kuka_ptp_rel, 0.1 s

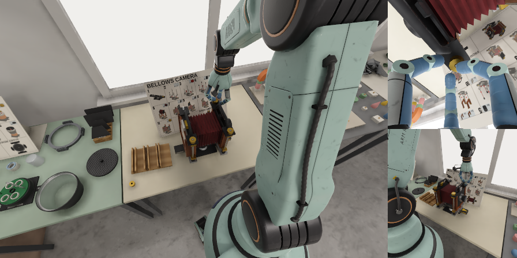R joints 18 19 107 2 49 -33, 436 -147 259, 0 -1 -100, 97 24 0, 22, tips 0 -23 145, 9 10 139, -20 7 144. Torso joints 310. Base. Camera 33 177 771, 50 -26 -83, -46 -89 0

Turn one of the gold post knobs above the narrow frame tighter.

PTP_REL {A1 -0.03, A2 0.05, A3 -0.09, A4 -0.02, A5 0.04, A6 0.04}
GRIP(48.2)
SET_index({index_x 1.9, index_y -0.3, index_z 1.5})
SET_middle({middle_x 1.9, middle_y 0.3, middle_z 0.3})
